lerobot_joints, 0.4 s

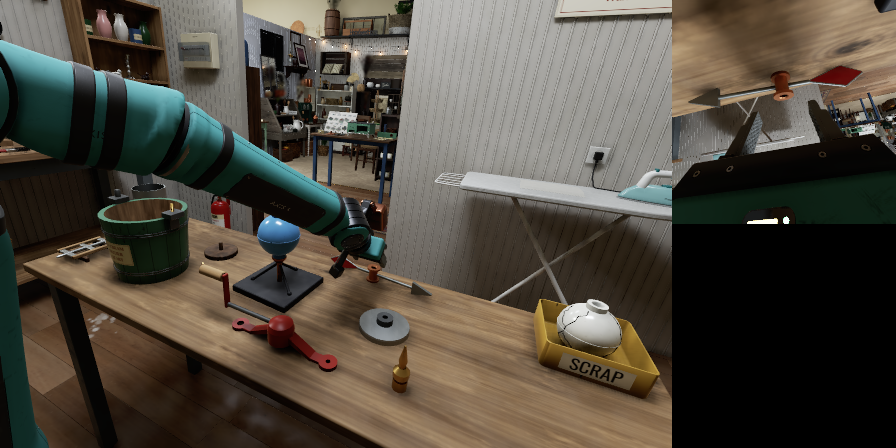R joints -5 2 118 40 18 -49, 779 113 85, 68 26 -68, -36 93 0, 65. Camera 206 -389 471, 62 69 -36, 76 -65 5
{"j1.pos": -5.4, "j2.pos": 2.1, "j3.pos": 117.6, "j4.pos": 39.6, "j5.pos": 18.2, "j6.pos": -49.0, "grip.pos": 60}

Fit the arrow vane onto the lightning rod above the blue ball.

{"j1.pos": -6.2, "j2.pos": 5.5, "j3.pos": 116.4, "j4.pos": 43.0, "j5.pos": 16.2, "j6.pos": -52.1, "grip.pos": 60}
